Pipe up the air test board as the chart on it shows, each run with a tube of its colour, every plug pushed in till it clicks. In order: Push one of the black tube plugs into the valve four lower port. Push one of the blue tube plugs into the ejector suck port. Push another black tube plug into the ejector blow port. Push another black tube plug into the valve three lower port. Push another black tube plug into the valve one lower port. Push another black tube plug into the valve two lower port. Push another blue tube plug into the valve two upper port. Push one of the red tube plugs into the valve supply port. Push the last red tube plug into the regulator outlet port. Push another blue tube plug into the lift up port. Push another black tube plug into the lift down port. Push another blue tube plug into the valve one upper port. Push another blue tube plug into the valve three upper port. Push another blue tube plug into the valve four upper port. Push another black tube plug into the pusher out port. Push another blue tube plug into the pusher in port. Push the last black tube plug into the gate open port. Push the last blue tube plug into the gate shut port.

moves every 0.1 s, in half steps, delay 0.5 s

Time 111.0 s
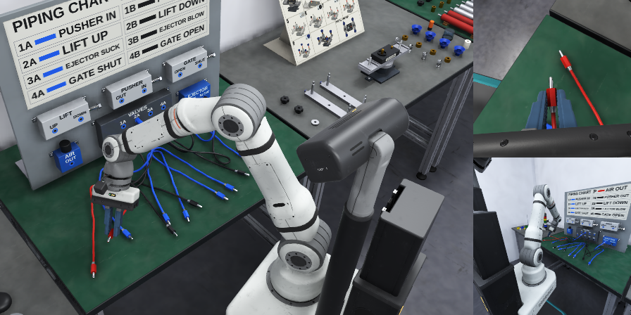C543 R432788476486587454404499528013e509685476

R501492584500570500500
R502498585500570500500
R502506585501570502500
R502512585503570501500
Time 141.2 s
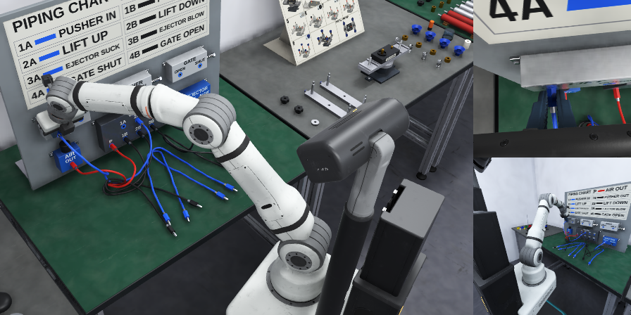C543 R388756534467587537575500566011e494696481

hold
hold
R500500500
hold
hold
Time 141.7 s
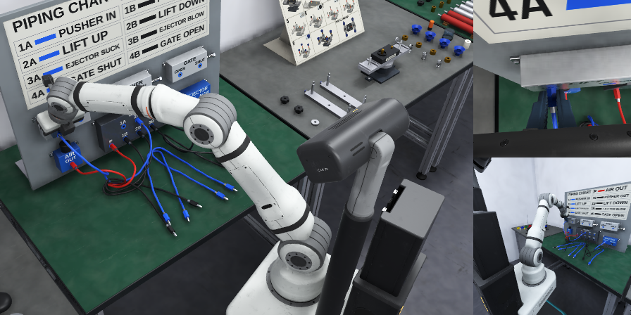C543 R388756534467587537575500566011e494695481

hold
R500500500500500500517
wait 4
R506486494
R515468483501500502500
R534454468501486502500
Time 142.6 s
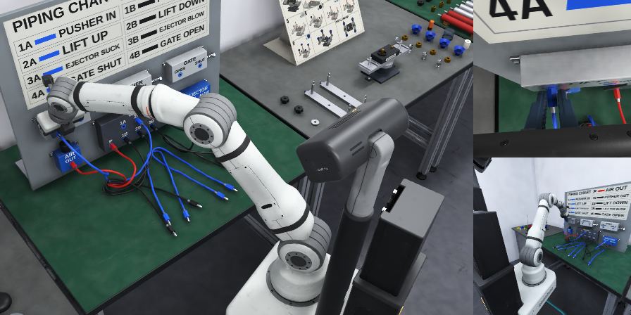C543 R388756534467586537575500566019e494695481

R554456454500464500500
R564468452500444500500
R563486455500434500500
R559502462499430498500
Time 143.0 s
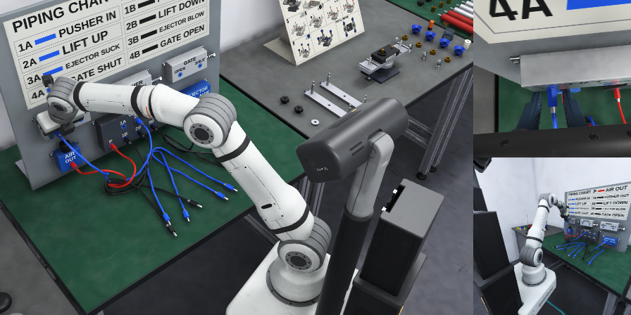C543 R388755534467587537575500566028e495695481

R556508465499430498500
R555510467500428500500
R555512467500428500500
R555514467499428498500
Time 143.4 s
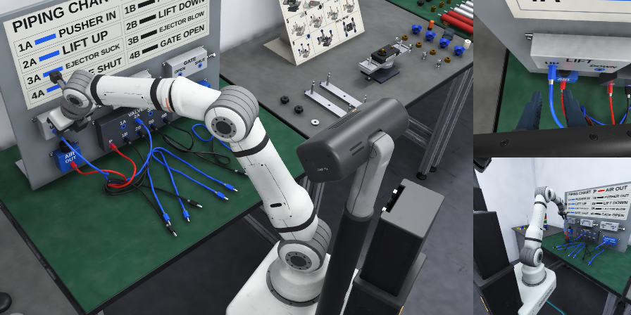C543 R398747525458586530558500581028e508685476

R554518466499428498500
R555522467500428500500
R556526469500428500500
R556532469502428499500
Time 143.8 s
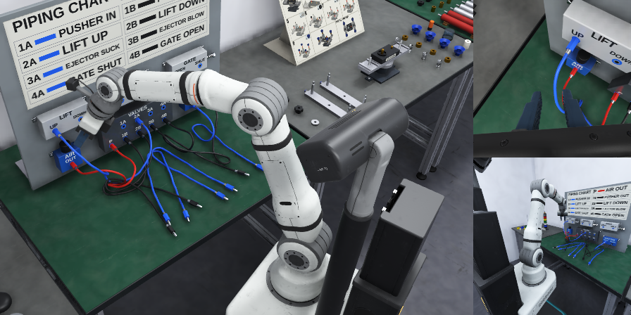C543 R410748518449586506513500599028e521679475

R555540467502428499500
R554546469499428498500
R555550470499428498500
R555556470499428498500
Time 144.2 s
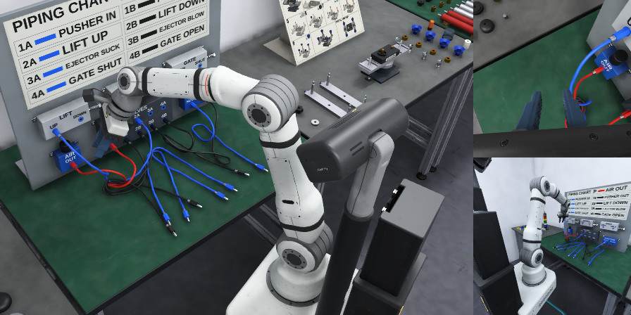C543 R421752511453586481463500593028e526678477

R555560470500430500500
R554566473500430500500
R554568473502428499500
R556568472502428499500
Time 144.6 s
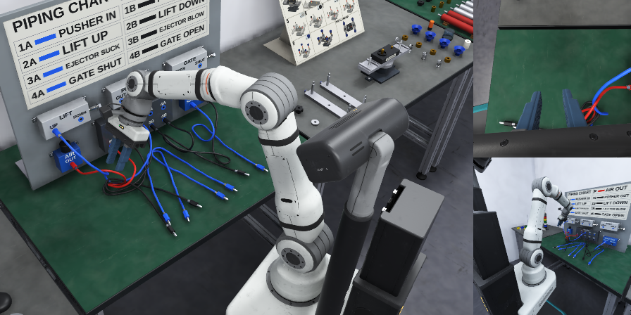C543 R433760505468586461422500563028e524679479

R555568470500430500500
R556568472500430500500
R554568473500430500500
R545556477500440500500
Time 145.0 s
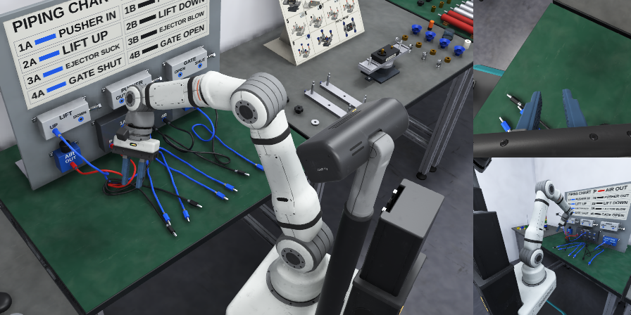C543 R444772499491586450402500517028e519682483

R533540485500456500500
R519522492502474499500
R508508497
hold
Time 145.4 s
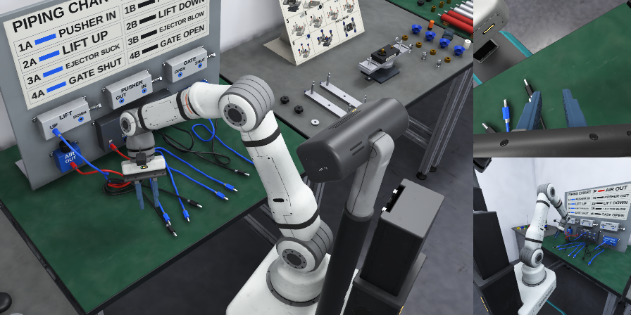C543 R455786493516586452406500467028e513685483

hold
R515512504501502502500
R528526510503502505500
R529540511503502505500
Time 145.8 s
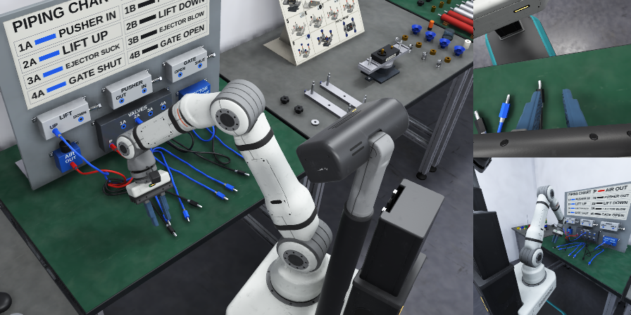C543 R463795490531586460422500438028e509686482

R520548508504502502500
R508544504
R503528501
R500514500
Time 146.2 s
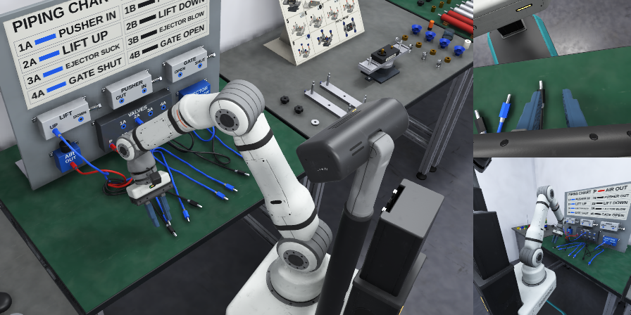C543 R464796490532587461422500437028e509686482

hold
hold
R499498503
R496496505
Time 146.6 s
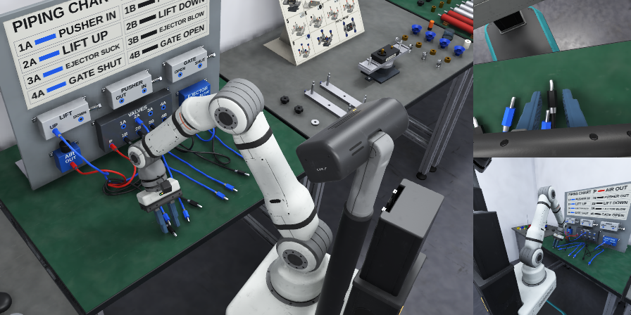C543 R468805492529588462421500438028e508687484

R496498505
R498500504
hold
R498500501
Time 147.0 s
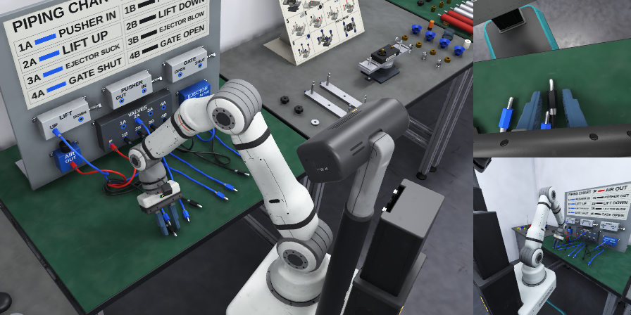C543 R468807492529588462421500438028e507688484

hold
hold
R503498498
R504498495
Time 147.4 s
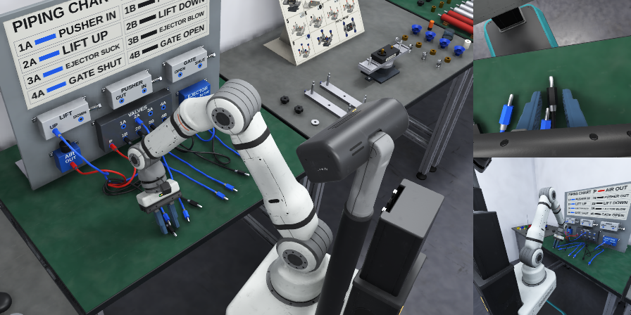C543 R468807493529588463421500438028e507688485

hold
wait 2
R502500499500500500472
hold
hold
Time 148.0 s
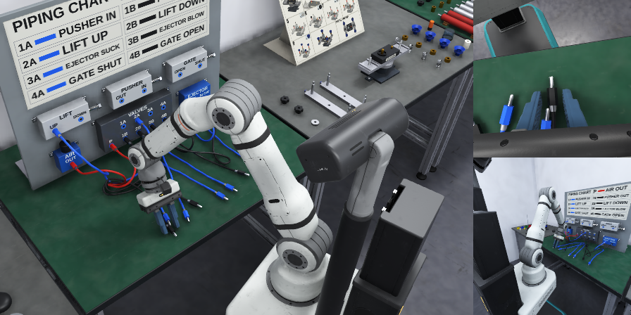C543 R468806493529588463421500438028e507688485

hold
hold
hold
hold
hold
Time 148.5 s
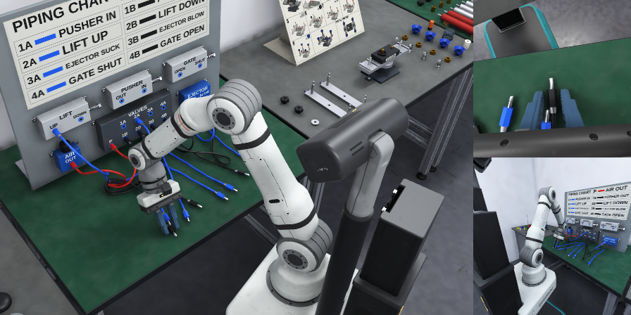C543 R468806492529588463421500438019e507688484

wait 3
R500496500
R500474500
R497446502500504500500
R486420512500524500500
R471406522498548501500
R460408530498564501500
R456418532498568501500
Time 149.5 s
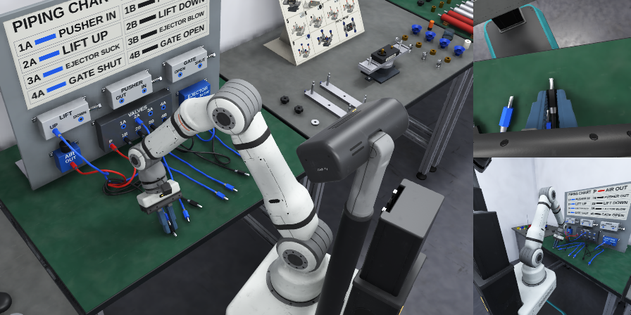C543 R468806492529588463421500438013e507688484

R455430533499570498500
R456434532499570498500
R455436530500570500500
R455436533499570503500
